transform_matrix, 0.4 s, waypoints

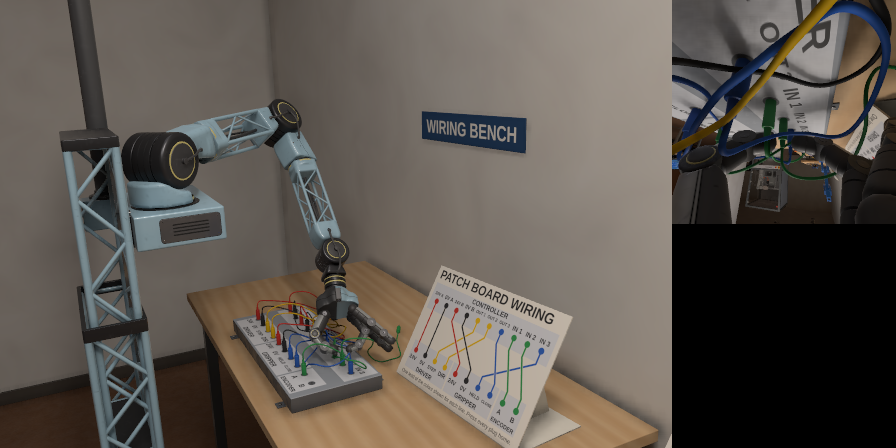R 428 -180 71, -23 -66 -72, 95 -32 -1, 17, tips 0 -21 159, 30 125 157, 0 19 160, -30 124 158. Base. Camera -149 -1488 765, 39 89 -24, 91 -41 -5
matrix: 0.222 0.947 -0.231 0.428 0.682 -0.320 -0.657 -0.180 -0.696 -0.012 -0.718 0.071; gripper: 0.017; thumb: 0.000 -0.021 0.159; index: 0.030 0.125 0.157; middle: 0.000 0.019 0.160; ring: -0.030 0.124 0.158
base: 0.000 0.000 0.000

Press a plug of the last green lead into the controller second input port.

matrix: 0.261 0.946 -0.190 0.435 0.786 -0.323 -0.527 -0.164 -0.560 -0.011 -0.828 0.131; gripper: 0.016; thumb: 0.000 -0.021 0.158; middle: 0.000 0.018 0.160; ring: -0.030 0.125 0.157
